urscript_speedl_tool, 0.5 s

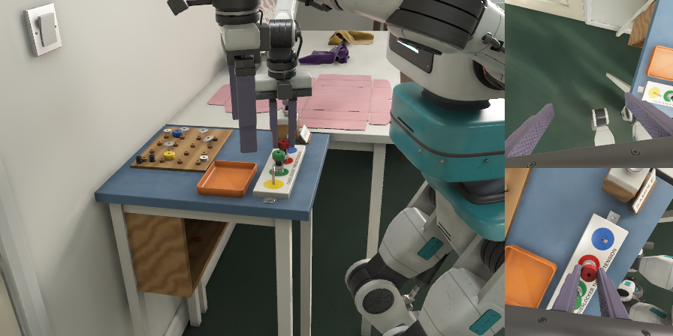R 53 495 1123, 0 100 0, 100 0 9, 28. L -27 303 754, 0 100 0, -12 0 99, 128. Base. Camera 561, -2 45 89, 100 4 0

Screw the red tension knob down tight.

speedl(in_tool([0.000, 0.002, 0.000, -0.01, 0.00, 1.77]), a=5) # right
rq_move(214) # right
speedl(in_tool([0.000, 0.000, 0.000, 0.00, 0.00, 0.00]), a=5) # left
rq_move(0) # left
set_base([0.000, 0.000, 0.000])
